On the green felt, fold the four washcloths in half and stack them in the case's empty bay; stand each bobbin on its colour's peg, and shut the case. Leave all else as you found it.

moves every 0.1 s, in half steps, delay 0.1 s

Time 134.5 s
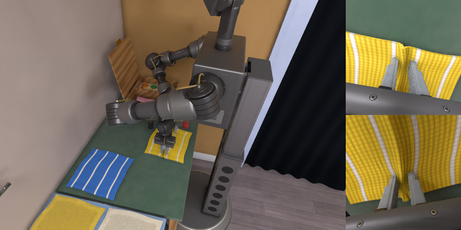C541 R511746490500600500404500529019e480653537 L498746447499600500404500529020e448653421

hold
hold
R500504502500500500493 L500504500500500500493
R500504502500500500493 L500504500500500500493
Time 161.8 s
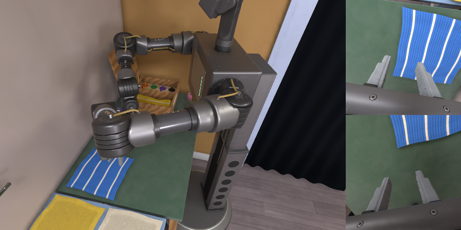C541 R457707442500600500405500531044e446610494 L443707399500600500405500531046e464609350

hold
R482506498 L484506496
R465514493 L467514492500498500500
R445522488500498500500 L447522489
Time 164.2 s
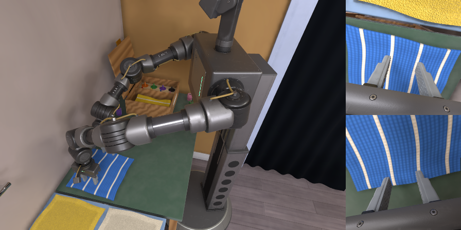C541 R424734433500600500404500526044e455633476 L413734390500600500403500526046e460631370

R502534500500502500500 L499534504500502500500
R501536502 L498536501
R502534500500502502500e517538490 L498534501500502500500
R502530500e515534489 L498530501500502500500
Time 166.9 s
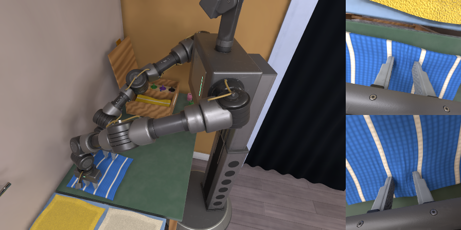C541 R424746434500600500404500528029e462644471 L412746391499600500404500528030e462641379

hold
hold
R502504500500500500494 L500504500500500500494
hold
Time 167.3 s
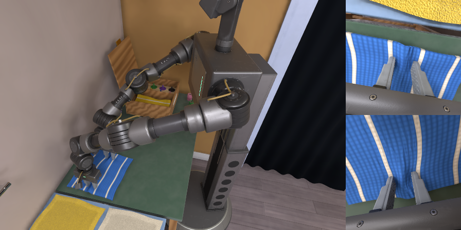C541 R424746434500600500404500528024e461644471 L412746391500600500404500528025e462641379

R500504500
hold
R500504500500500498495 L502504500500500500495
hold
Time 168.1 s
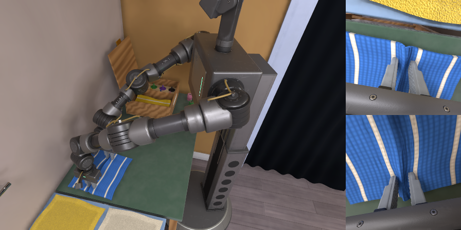C541 R424746434500600500404500528014e462644471 L412746391500600500404500528015e462641379

hold
hold
R500504500500500500493 L502504500500500500493
R500504500500500500493 L502504500500500500493
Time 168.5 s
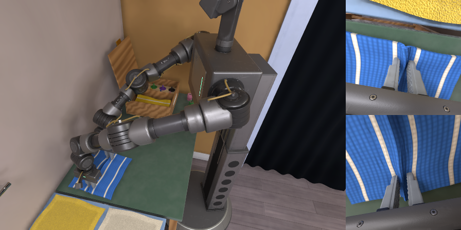C541 R424746434500600500404500528006e462644471 L412746391499600500404500528006e462641378

hold
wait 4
L500504500500500498500
hold
hold
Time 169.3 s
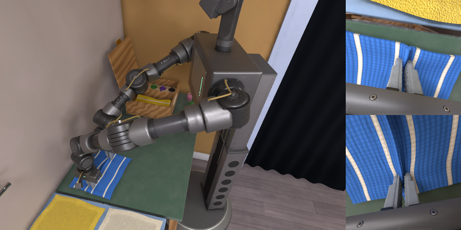C541 R424746434500600500404500528006e462644471 L412746391500600500404500528006e462641379

hold
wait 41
R500496500 L502494500
R500486500 L502484500
R500474500 L500474498
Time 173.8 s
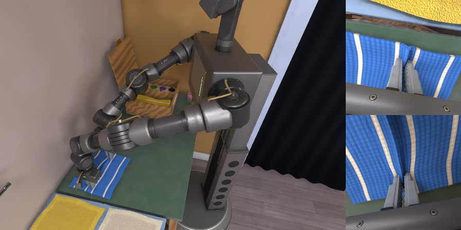C541 R424746434500600500404500528006e461643472 L412745391500600500404500528006e462640377

R502466500 L500468498
R502460500 L502462500
R502460500 L504460501
R502456500 L500456498
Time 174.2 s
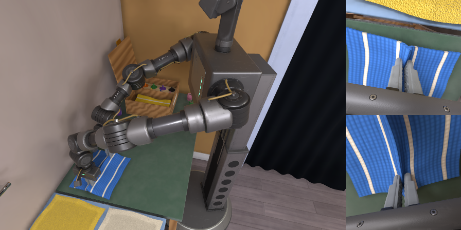C541 R425739434499600500404499528006e457638476 L412739391500600500404500528006e461634373

R502452499 L502452500
R504448501 L502448499
R504444501500502500500 L502444500
R506442501 L504440499500502500500
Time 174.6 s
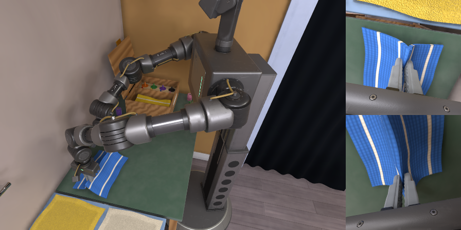C541 R425730434499600500404499528006e453631480 L412730390500600500404500528006e460626368

R506440500e484452515 L504440501
R507442498 L504442499
R509444498500502500500 L504444499
R513448499500504498500 L508448500500504500500
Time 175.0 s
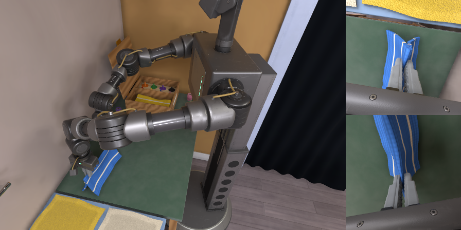C541 R426719433499600500404499529006e450622483 L413719390499600500404499529006e460617363

R519450499500506498500 L513450499500506500500
R528450495500508500500 L517450498500508500500
R537448491500510500500e494456509 L521448497500510498500
R548450491500512500500e495444505 L527448498500512498500
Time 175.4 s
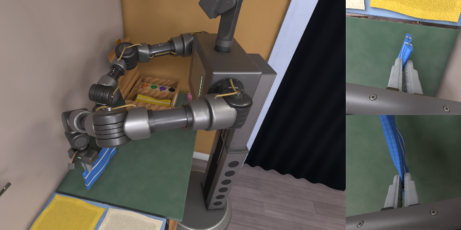C541 R430709433499600500406499533006e448616486 L415709390499600500405499532006e461609358

R554448491500514500500e500438502 L533450500500516500500
R561448488500518500500e500442500 L537448499500518500500
R565450487500518498500e503448495 L539450499500518500500
R567454486500518498500e506454491 L540454497500518498500
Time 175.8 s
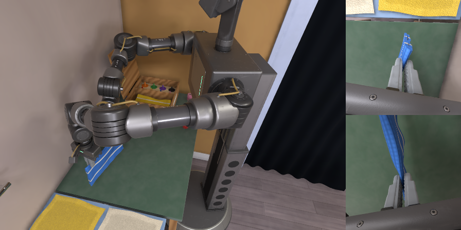C541 R440699431499600500409499542006e448604486 L422699390499600500409499542006e463601352

R565456485500518498500e506464491 L537454499500518500500
R564458485500520500500e509458488 L539458499500518500500
R561460486500518500500e513456483 L537460501500518500500
R557464487500516500500 L535464500500518498500
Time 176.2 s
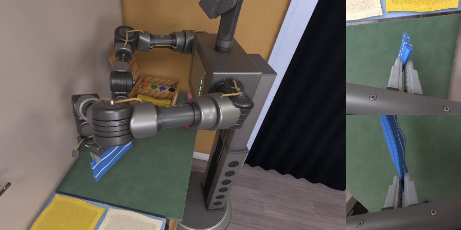C541 R453690428499600500415499553006e450596483 L429690390499600500415499553006e466595347

R552468488500514498500 L533466502499516498500
R542472490500514498500 L527472500498512500500
R531476491500510498500 L520478501500510500500
R520486495 L512486501
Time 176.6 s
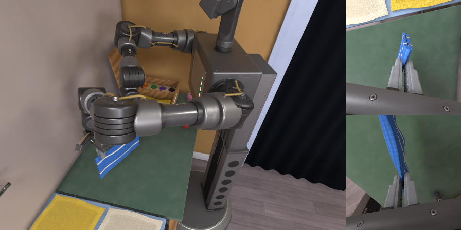C541 R462684426499600500421499561006e452593481 L435684390499600500421500561006e469590345

R509494498500502500500
hold
hold
hold
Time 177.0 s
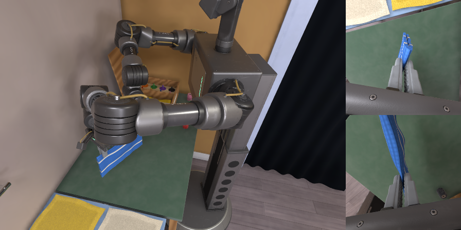C541 R464683425499600500422499562006e452592481 L436683390500600500422499562006e469590344

B500500499
B500500494
B500500484
B500500473
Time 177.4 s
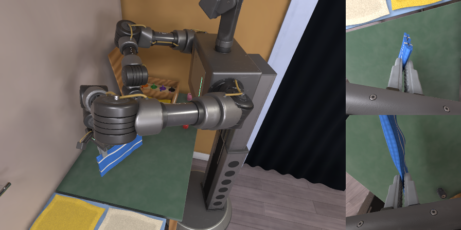C541 R464683426500600500422499563006e453592482 L436683391500600500422499563006e467590346

R499500504 L499500504 B500500464
L499500506 B500500456
B500500447
R501500502 B500500439
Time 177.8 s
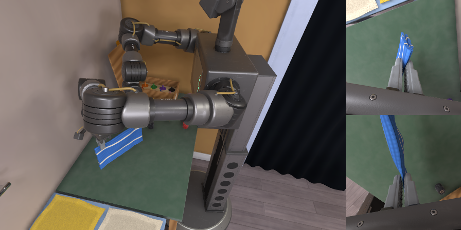C541 R462683435500600500428499570006e455592491 L430683403500600500428500569006e459590354

L500498502 B500500432
B500500427
B500500423
L501500502 B500500418
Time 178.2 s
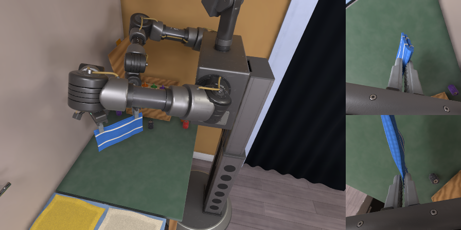C541 R460683457500600500445500583006e468592516 L423683432500600500444500583006e438590382

B500500415
R501498502 B500500413
L502498500500502500495 B500500413
B500500412
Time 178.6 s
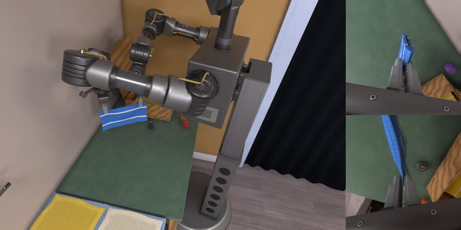C541 R464683481500600500466500594006e486592537 L422683466500600500466500594006e425590414

B500500414
B500500417
R500500498 B500500422
B500500428
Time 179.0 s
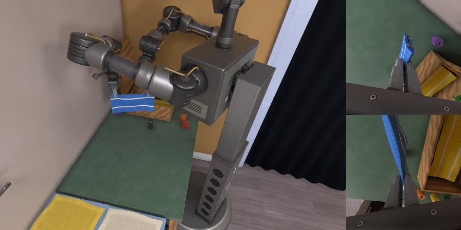C541 R474683504500600500489500599006e508592553 L430683500500600500490500599004e420590448

B500500433
B500500440
B500500449
L499500498 B500500457
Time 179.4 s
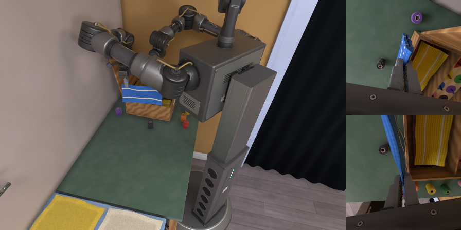C541 R486683520500600500508500600006e527592561 L441683523500600500508500600004e421590472

B500500465
R499500498 B500500474
L499500498 B500500485
R497500495 B500500494
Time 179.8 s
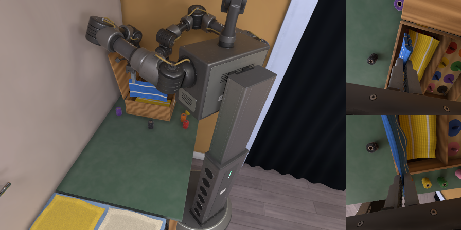C541 R492683526500600500517500599006e535592563 L448683534500600500518500598004e423590484

L499500498500500500500
R499498498
hold
L500498500
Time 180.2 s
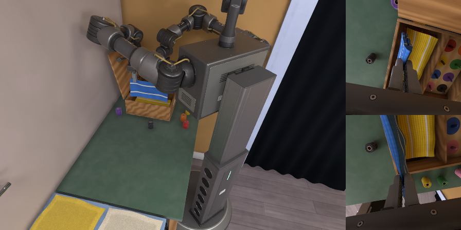C541 R492683526500600501518499598006e535592563 L448683534500600500518500598004e423590484

R502500500
hold
L500500498
hold
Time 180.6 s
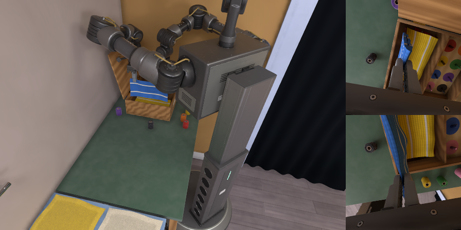C541 R492683526500600500518500598006e535592563 L448683534500600500518500598004e423590484

hold
hold
hold
hold
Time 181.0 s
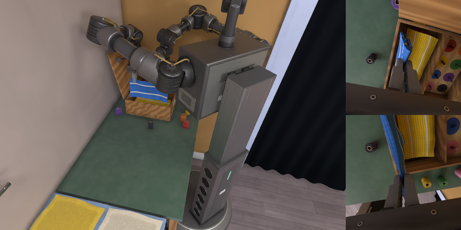C541 R492683526500600500518500598006e535592563 L448683534500600500518500598004e423590483

hold
hold
hold
hold
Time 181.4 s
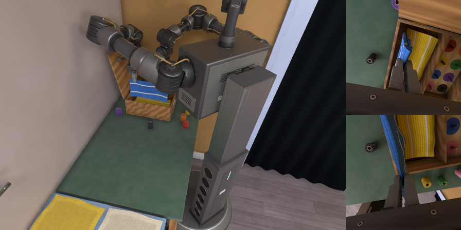C541 R492683526500600500518500598006e535592563 L448683534500600500518500598004e423590483

hold
hold
hold
hold
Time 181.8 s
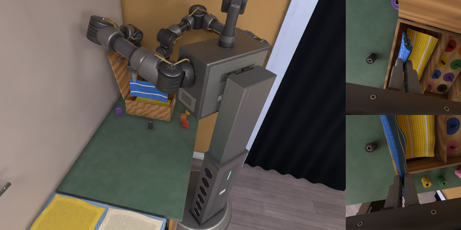C541 R492683526500600500518500598006e535592563 L448683534500600500518500598004e423590483

hold
hold
hold
hold
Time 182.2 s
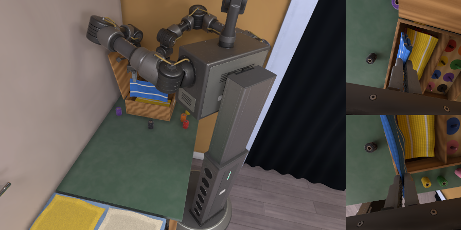C541 R492683526500600500518500598006e535592563 L448683534500600500518500598004e423590483

hold
hold
R498506500500502500500 L500506502500502500500
R497514497500504500500 L497512503500504500500
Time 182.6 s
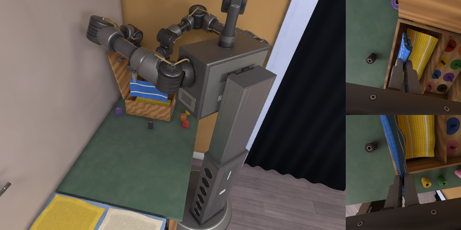C541 R492683526500600500518500598006e535593563 L448683534500600500518500598004e423590484

R497522497 L497520505
R497526497498504500500 L497526505500504500500
R498532500 L500534502
R499538498 L500538500
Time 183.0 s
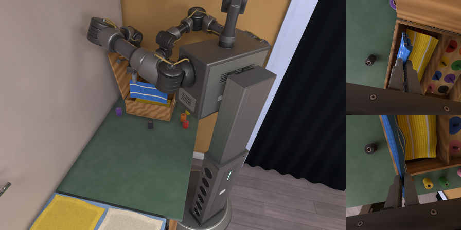C541 R491687526500600500520500598006e534597563 L447687535500600500520500598004e423593485

R500544498 L499546496
R500550494 L499550496
R499552496 L500552494
R500550494 L499548496
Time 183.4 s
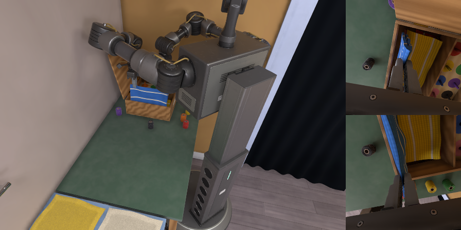C541 R491695525500600500520500598006e533602562 L447695534500600500520500598004e423598486

R499544496 L500546494
R500540494 L500540494
R500536494 L500536494
R500534494e492520492 L498532493
